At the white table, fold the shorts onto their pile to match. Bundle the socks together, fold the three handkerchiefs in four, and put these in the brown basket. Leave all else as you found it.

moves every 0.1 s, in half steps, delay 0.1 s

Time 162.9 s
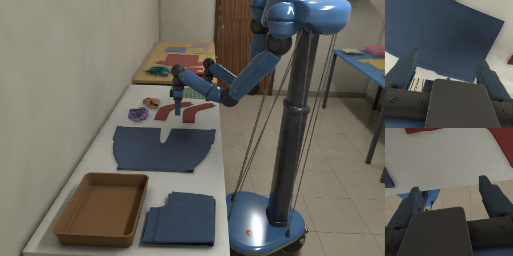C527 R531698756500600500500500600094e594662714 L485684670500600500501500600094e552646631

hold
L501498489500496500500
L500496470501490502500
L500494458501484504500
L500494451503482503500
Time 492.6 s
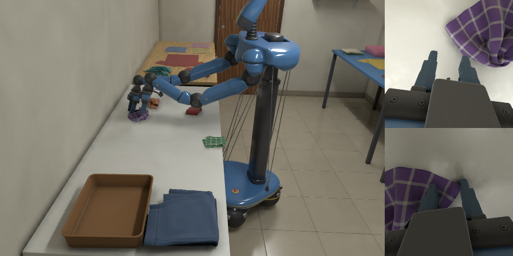C527 R397733772473595484450500587037e491675797 L425714735476597501504500600038e512688721

hold
hold
hold
hold
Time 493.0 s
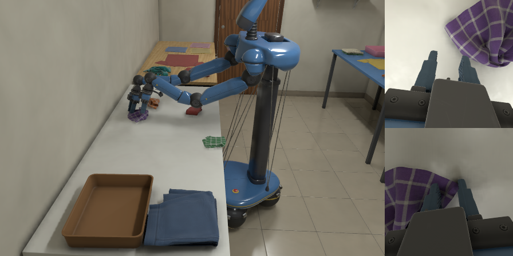C527 R397733772473595484450500587030e491675797 L425714735476597501504500600038e512688722

hold
R501504502502500499492
hold
R501504502500500500500
hold
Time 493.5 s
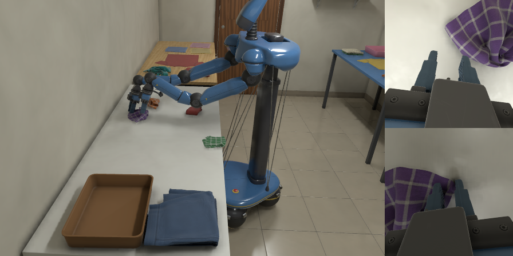C527 R397733772473595485450500587022e491674797 L425714735476597501504500600038e512688721

hold
R500504500500500500493
hold
hold
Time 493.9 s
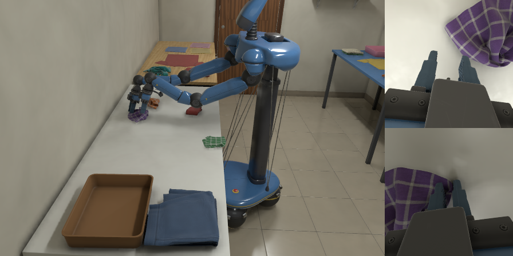C527 R397733772473595484450500587015e491675797 L425714735476597501504500600038e512688721

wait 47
R501504502502500499494
hold
R500504500500500500494
hold
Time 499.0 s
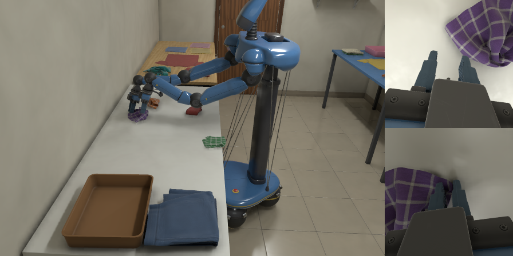C527 R397733772473595485450500587015e491674797 L425714735476597501504500600038e512688721

hold
hold
R503504501500500500495
R503504501500500500495
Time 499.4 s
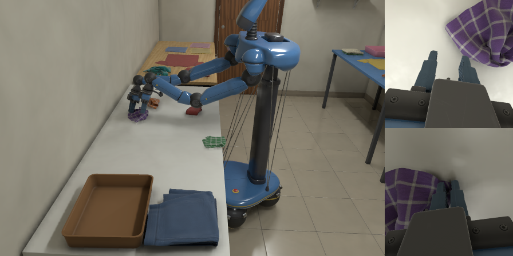C527 R397733772473595484450500587010e491674797 L425714735476597501504500600038e512688722

R501504502500502500495
hold
hold
hold
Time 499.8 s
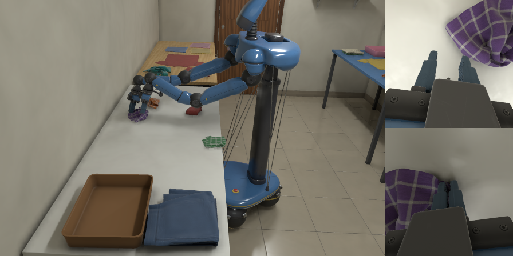C527 R397733772473595484451500587007e491675797 L425714735476597501504500600038e512688721

hold
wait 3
R504496505
R505486509
R506476513
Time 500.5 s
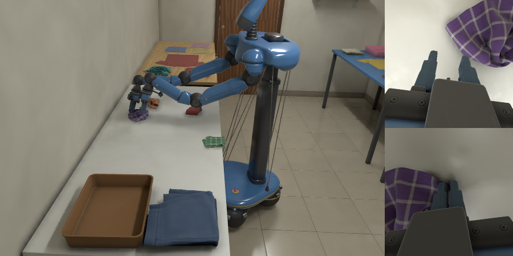C527 R398732773473595485451500587007e492676797 L425714735476597501504500600038e512688722

R508476518
R510480524500502500500
R510486530500506500500
R512490534498508501500
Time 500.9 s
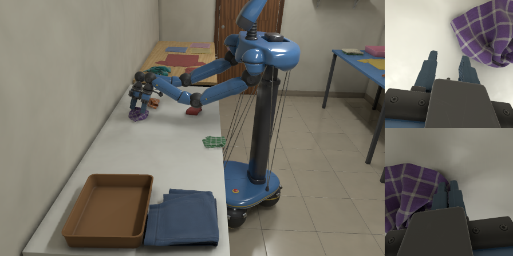C527 R399728777473595485452500588007e493681800 L425714735476597501504500600038e512688722

R512492536499506503500
R511492538501506502500
R510492537501508502500
R511494532498506501500
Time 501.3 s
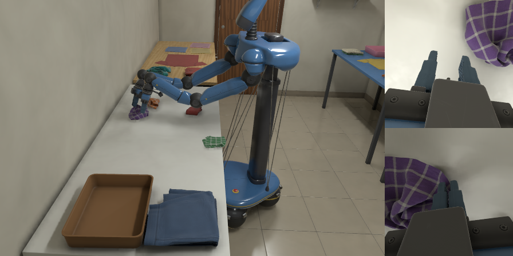C527 R402726785470594486457500590007e496688803 L425714735476597501504500600038e512688721

R510494528498506501500
R509494526500506500500
R508494523501504502500
R505496513
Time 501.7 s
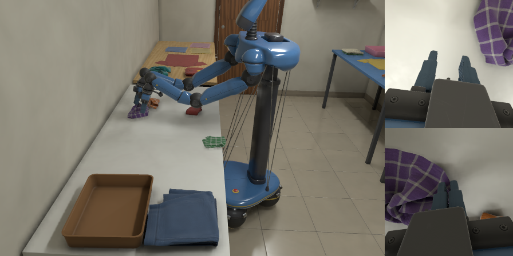C527 R404724791469594487461500592007e498692807 L425714735476597501504500600038e512688721

R502500506
hold
hold
R510492505500506500500
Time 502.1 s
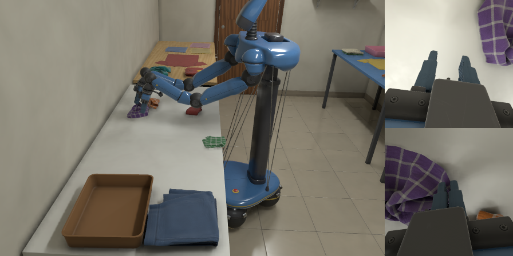C527 R404724793469594487461500592007e499693807 L425714735476597501504500600038e512688722

R522486509499510503500
R528484514499512504500
R530484515499512503500
R534482514499514503500
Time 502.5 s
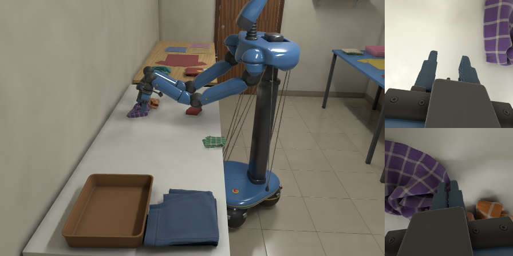C527 R409722795466593489468500595007e502697808 L425714735476597501504500600038e512688721

R536482513499516504500
R539484510498516505500
R542484507498514505500
R543486502499514504500
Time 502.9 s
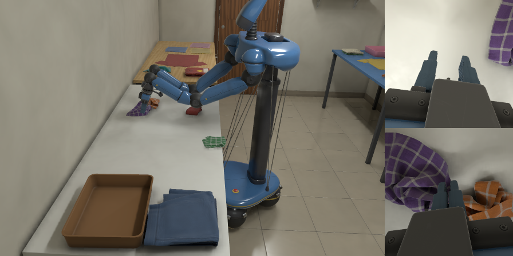C527 R417718798461592492479500598007e507704809 L425714735476597501504500600038e512688721

R542488498499514504500
R539490495499514504500
R536492494499512504500
R532494495499510504500
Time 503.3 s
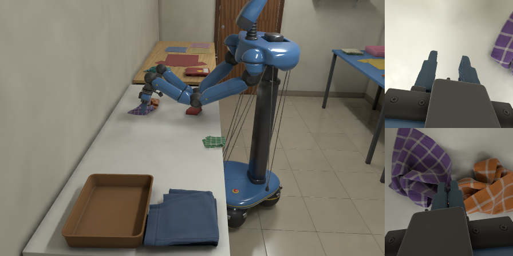C527 R426715797457590496490500599007e513711808 L425714735476597501504500600038e512688722

R528494497501510502500
R516496499501506502500
R506498500
hold
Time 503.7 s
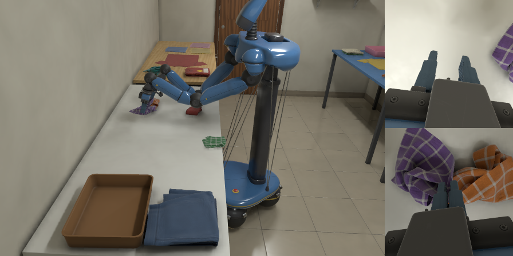C527 R431714797454589498495500600007e518714806 L425714735476597501504500600038e512688722

hold
hold
R500494500 L502494499
R500486500e498488501 L502486499e500488500
R500478500e500476500 L500478500e500476500
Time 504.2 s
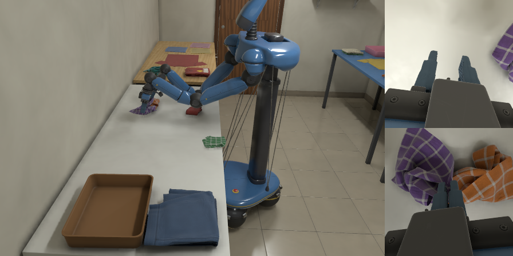C527 R431713797455589498495500600007e517714806 L425714735476597501504500600038e512688722

R502470499e502468499 L500470500e500468500
R502462499e500462500 L503462501e500462500
R502454499e498456501 L502454499e498456501
R500448500e496454499 L500448500e498452501
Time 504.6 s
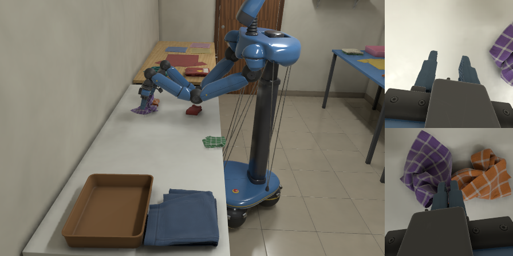C527 R431706797455589498495500600007e517707806 L425706735476597501504500600038e512681722

R500448500e494454500 L500446500e496452499
R500454500e496458499 L500454500e498456501
R500462500e500462500 L500462500e500462500
R500462500e500462500 L500462500e500462500
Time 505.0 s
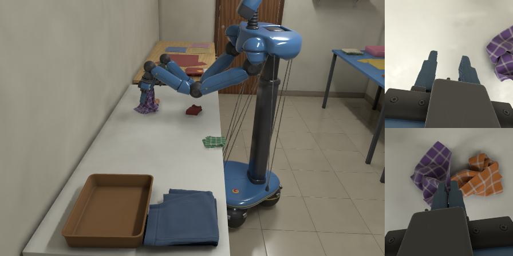C527 R431695796455589498495500600007e516697806 L425695735476597501504500600038e511671722

R500462500e500462500 L502462499e500462500
R502460499e500460500 L502460499e500462500
R502460499e500460500 L500462500e500460500
R500458500e500460500 L500460500e500458500
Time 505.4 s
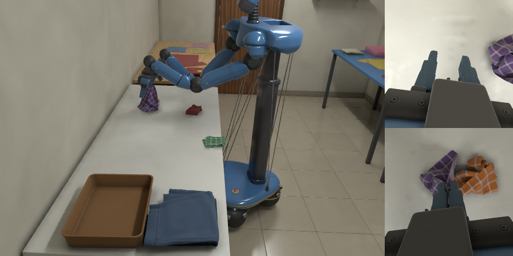C527 R431687796455589498495500600007e517689806 L425687735476597501504500600038e512662722

R500460500e500460500 L501460502e500460500
R500462500e500460500 L501460502e500460500
R500460500e500460500 L502460499e500460500
R502460499e500460500 L502460499e500460500
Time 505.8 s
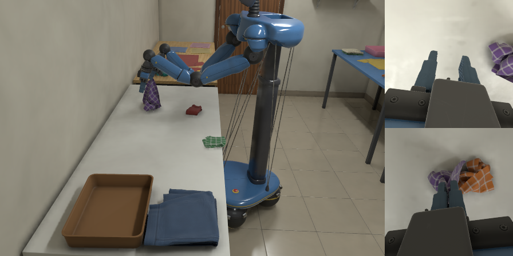C527 R431678796455589498495500600007e517680806 L425678735476597501504500600038e512653722

R502458499e500460500 L502458499e500460500
R502458499e498458501 L500458500e500458500
R500456500e498458501 L500458500e500458500
R501458502e500460500 L500460500e500458500
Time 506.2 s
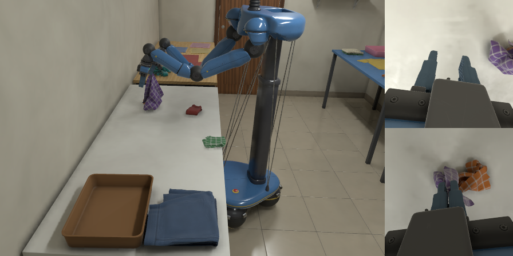C527 R431669796455589498495500600007e517671806 L425669735476597501504500600038e512644722

R501462502e501460502 L500460500e500460500
R500460500e500460500 L500460500e500460500
R500460500e500460500 L502460499e500460500
R502460499e500460500 L502460499e500460500
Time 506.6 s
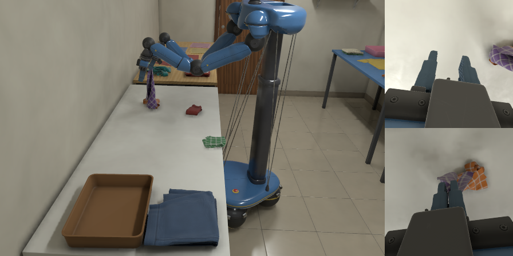C527 R431660797455589498495500600007e517662806 L425660735476597501504500600038e512635722

R502460499e500460500 L502460499e500460500
R502460499e500460500 L500460500e500460500
R500464500e503462501 L500464500e500462500
R500474500e504468501 L500472500e502466499
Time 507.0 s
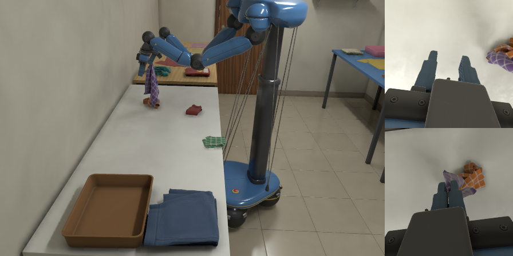C527 R431651796455589498495500600007e517653806 L425651735476597501504500600038e512626722

R500484500e504478501 L502484499e502478499
R502492499 L502492499
L500496500
hold
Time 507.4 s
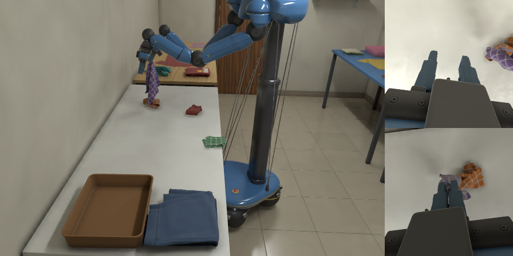C527 R431648796455589498495500600007e518648806 L425648735476597501504500600038e512622721

hold
hold
hold
hold
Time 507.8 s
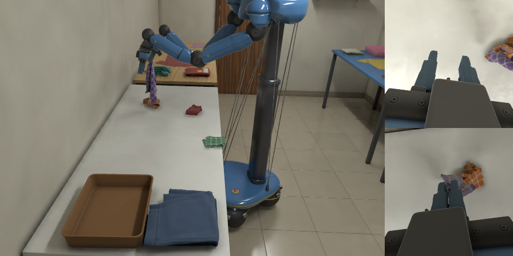C527 R431648796455589498495500600007e518648806 L425648735476597501504500600038e512622721

hold
hold
hold
hold
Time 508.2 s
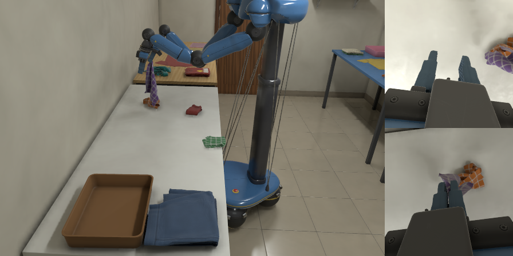C527 R431648796455589498495500600007e518648806 L425648735476597501504500600038e512622721

hold
hold
hold
hold
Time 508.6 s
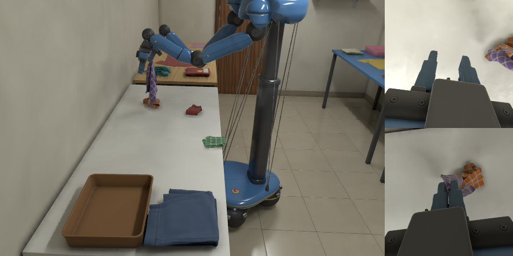C527 R431648796455589498495500600007e518648806 L425648735476597501504500600038e512622721

hold
hold
hold
hold
